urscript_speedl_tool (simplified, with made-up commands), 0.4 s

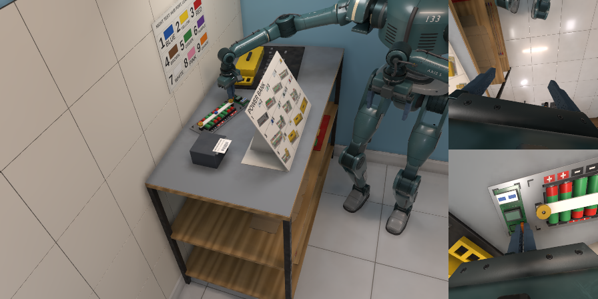R -94 1012 1457, 0 100 0, -67 0 -74, 5. L 447 822 1005, 0 100 0, 75 0 -66, 110. Base. Camera 1044, -9 68 73, 99 13 0

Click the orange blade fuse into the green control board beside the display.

right: speedl(in_tool([0.000, 0.000, -0.005, 0.00, 0.00, 0.00]), a=5)
right: rq_move(209)
left: speedl(in_tool([0.000, 0.000, 0.000, 0.00, 0.00, 0.00]), a=5)
left: rq_move(0)
set_base([0.000, 0.000, 0.000])
